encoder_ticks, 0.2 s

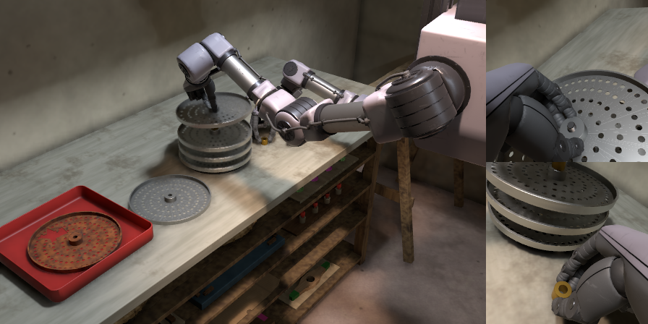R joints 33 1 73 36 -84 -27, 611 -155 18, -18 27 -95, 81 59 2, 16, tips 15 31 125, 22 62 126, 5 61 126, -11 40 66, -27 37 59. L joints 56 -16 58 19 -85 -16, 686 5 175, -15 -25 -96, -81 58 -2, 22, tips 15 -27 124, 22 -65 125, 5 -63 125, -12 -43 56, -28 -40 51. Torso joints 459. Base. Camera -219 1122 866, 50 -69 -52, -82 -58 -1
2427,2057,2884,2455,1097,1742,16,15,31,125,22,62,126,5,61,126,-11,40,66,-27,37,59,2683,1864,2711,2268,1085,1870,22,15,-27,124,22,-65,125,5,-63,125,-12,-43,56,-28,-40,51,459,0,0,2048

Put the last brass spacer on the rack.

2427,2057,2883,2454,1096,1742,1,16,35,123,21,58,125,5,59,125,-11,41,66,-27,37,59,2666,1866,2690,2270,1118,1853,7,19,-54,115,20,-48,119,5,-53,120,-12,-42,56,-27,-40,51,459,0,0,2048
